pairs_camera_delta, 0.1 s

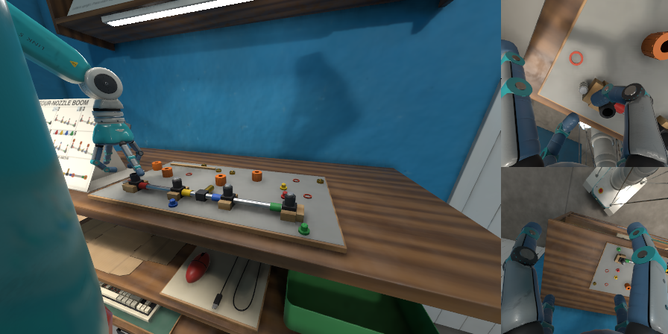R 264 -164 74, 0 95 32, -68 -24 69, 126, tips 0 -73 123, 72 0 123, 0 72 123, -72 0 123. L -355 8 464, -1 95 32, 49 -28 82, 25, tips 0 19 112, 93 0 112, 0 -19 111, -92 0 112. Base. Head 47 19. Camera 229, 0 -95 -33

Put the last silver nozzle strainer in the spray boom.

R: position x=+0 y=+0 z=+0 | L: position x=-7 y=+8 z=+5 rotation rx=+0.5 ry=-1.2 rz=-0.5 grip=-1 thumb thumb_x=+0 thumb_y=+0 thumb_z=+0 index index_x=+3 index_y=+0 index_z=-3 middle middle_x=+0 middle_y=+0 middle_z=+0 ring ring_x=-4 ring_y=+0 ring_z=-4 | base forward=+0 left=+0 turn_left=+0.0
